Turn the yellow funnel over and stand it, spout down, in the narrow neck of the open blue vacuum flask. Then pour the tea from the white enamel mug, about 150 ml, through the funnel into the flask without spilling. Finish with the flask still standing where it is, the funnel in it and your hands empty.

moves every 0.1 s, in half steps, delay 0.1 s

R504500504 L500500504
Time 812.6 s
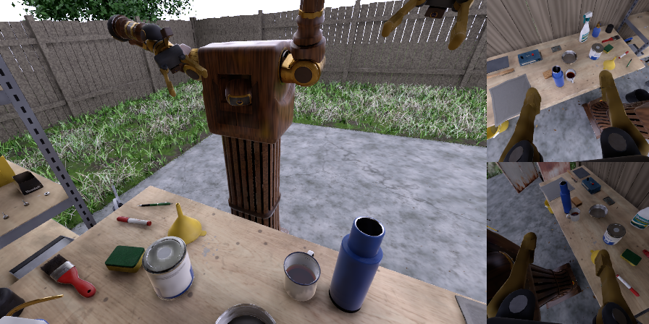C530 R455532423556559442418534455100e377490516 L579506369442564450424479562100e548453433

R502500502
R502504498500502502496
R495516490502504504500
R486530479502506506493
R475548464505510510500
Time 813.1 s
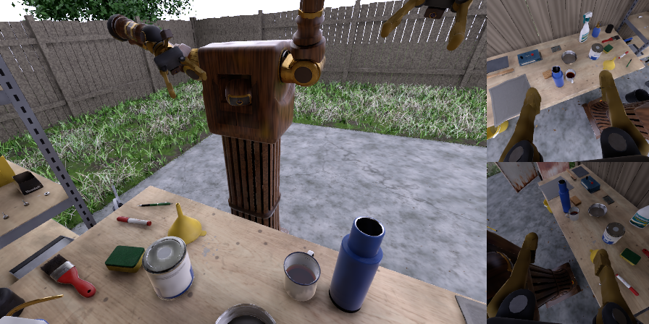C530 R455533422555560442417534456093e377490515 L579506370442565450424479562100e548453433

R466566448507512513493
R457582435509516515500
R452594426511518517492
R450602424512520519500e525498386
R450606424512520521494
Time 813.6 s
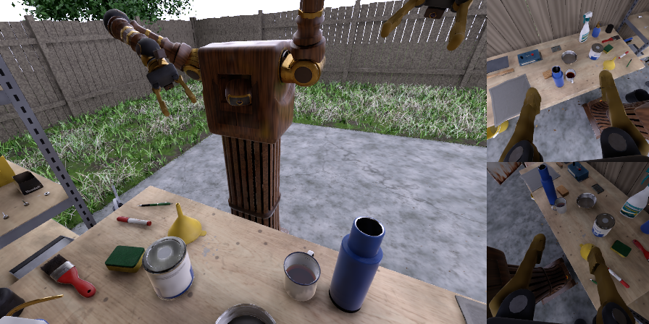C530 R447547410545568442411529465074e380486506 L579506369442565450424479562100e548453433

R454612429512520521500
R463616437512520521495e538520373
R474624448512520521500e538536371
R485632459512522521495e532556373
R492638469512522521500e528576375
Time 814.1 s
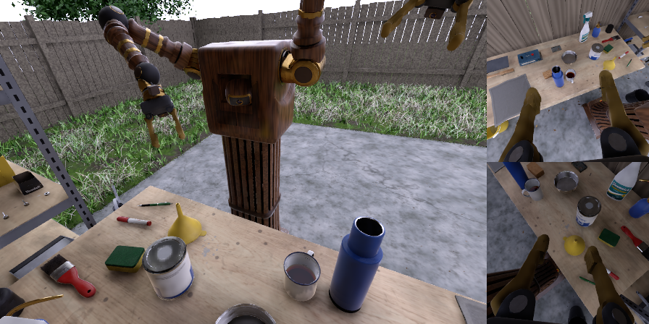C530 R438569397528578443404519478060e386485486 L579506369442565450424479562100e548453433

R500640474512522521495e529590379
R504638478512522521500e533596385
R509634481512520521497e540596393
R507620485510518519500
R507602489507516515500
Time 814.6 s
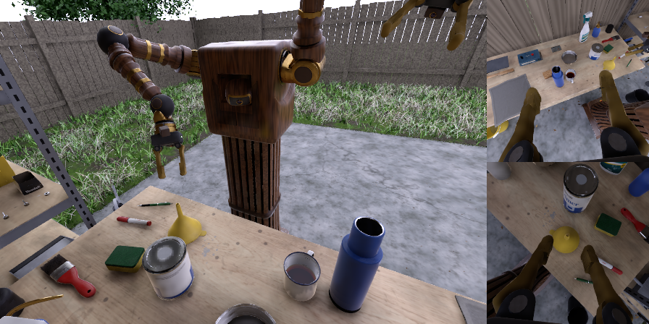C530 R438595390509585447400506493050e391500467 L579506369442565450424479562100e548453433

R506576494505512512500
R504552498
R502530502502504504500
hold
R502506506
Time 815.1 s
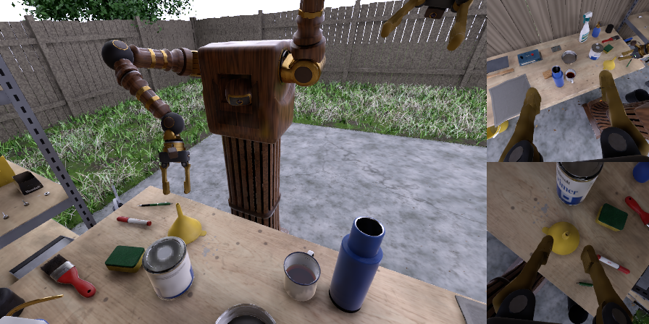C530 R438608388501586450400500499050e396510457 L579506369442565450424479562100e548453433

hold
hold
hold
hold
hold
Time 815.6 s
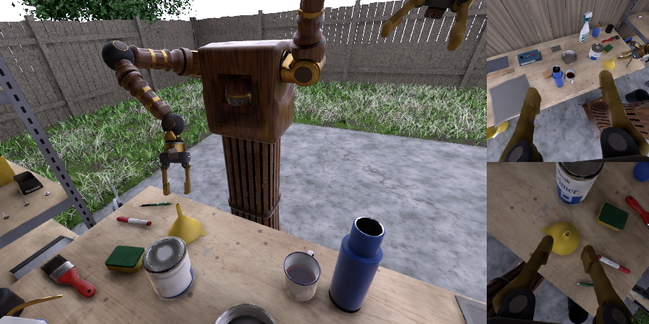C530 R438608388500586450400500500050e396510457 L579506369442565450424479562100e548453433

R503500510
hold
R503500510
hold
hold
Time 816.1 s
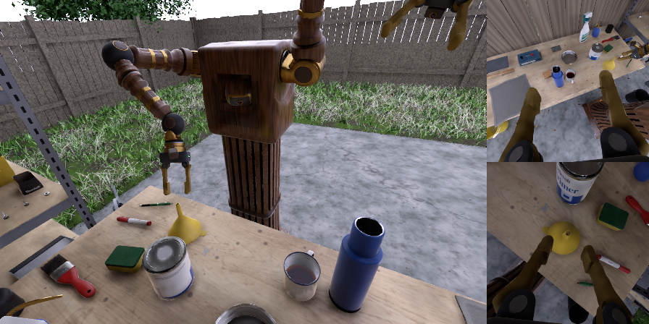C530 R438608389500586450400500500050e396510457 L579506369442565450424479562100e548453433

hold
R504512498
R503528490
R506548475
R507562467e535560459
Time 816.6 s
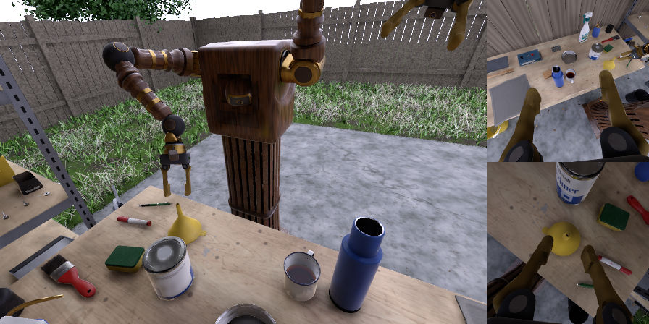C530 R438610387500586450400500500050e396511456 L579506370442565450424479562100e548453433

R507562467e537564459
R504556474e533558465
R503542484500500502500e524546476
R501530490
hold
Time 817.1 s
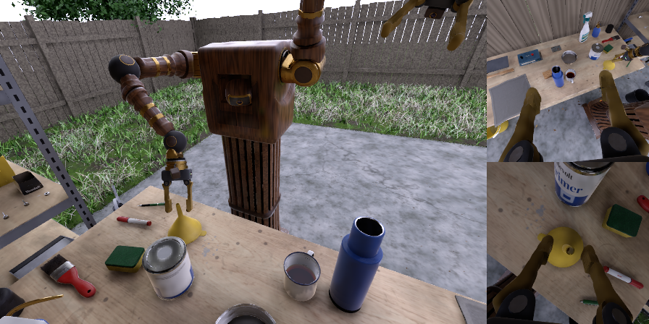C530 R439621381500587450400500500050e400520451 L579506369442565450424479562100e548453433

hold
hold
R503502508500500500460
R503502508500500500460
R503502508502500500460
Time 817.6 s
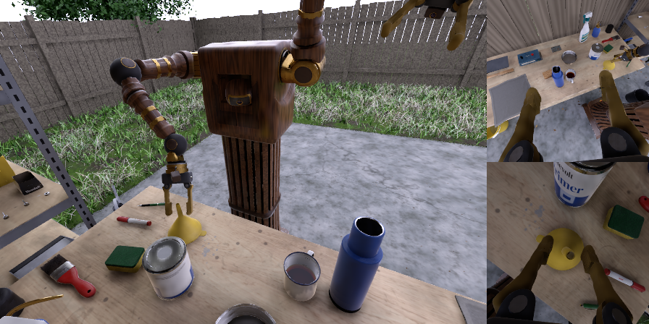C530 R439622380500586450400500500046e401522450 L579506369442565450424479562100e548453433

R501500508502500500469
hold
hold
hold
hold
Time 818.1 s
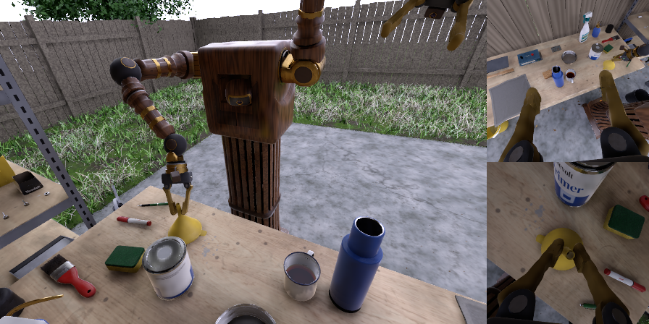C530 R439622380500587450400500499016e401522450 L579506369442565450424479562100e548453433

R503496508 L502500504500500502500
R503492508 L500502502502498502500
R502478506 L494510500506496506500
R504466506500502500500 L488516499511494509493
R508452503502502496500 L480526498517492513500
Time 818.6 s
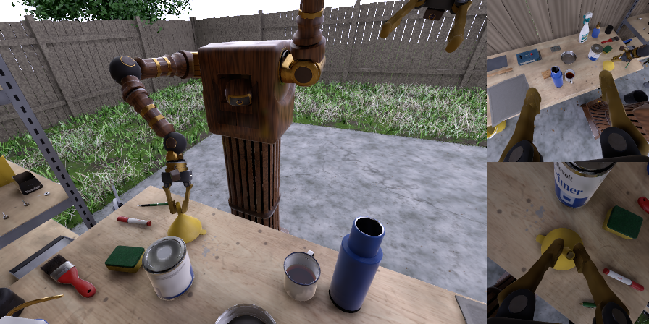C530 R439620380500587450400500500016e401521450 L578507369441564451424477560100e548453433

R514442503503502492500e508468499 L474534496521488516489
R524442498507504483500 L469540492526486520500
R534448493508506475500 L465544493528484524495
R543458487509508465500 L463546491528484524500
R553464480511508459500e504520494 L463546491528484526496
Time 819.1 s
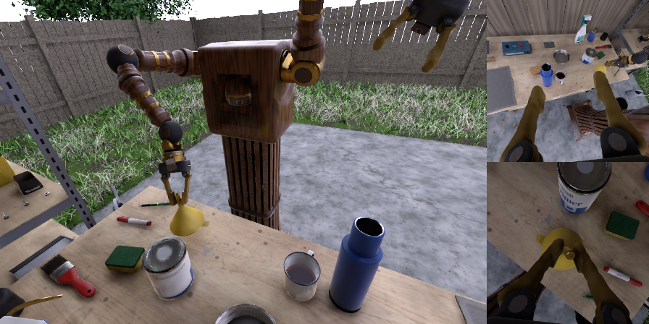C530 R443610378507588453400509502016e401513452 L572514368437564456423459549084e546455429

R558468477510508453500 L463546491530484524500
R562470475510510451500 L461546493530484524496
R562472473510510451500 L461546491530484524500
R562472473510512451500 L461548491530482524495
R562472473510512451500 L463548491530482526500
